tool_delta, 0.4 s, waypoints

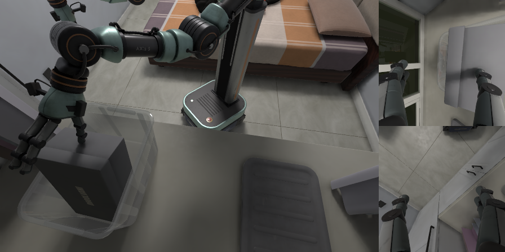R -502 457 729, 0 100 0, 57 0 -82, 126, tips 0 -75 146, 12 74 147, -12 74 147. L -312 353 154, -40 69 -60, 14 70 70, 126, tips 0 75 146, 12 -74 147, -12 -74 146. Camera 731, -3 86 51, 100 3 0

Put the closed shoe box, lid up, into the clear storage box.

R500500500 L498503505500500500500t500499500i500501500m500501501
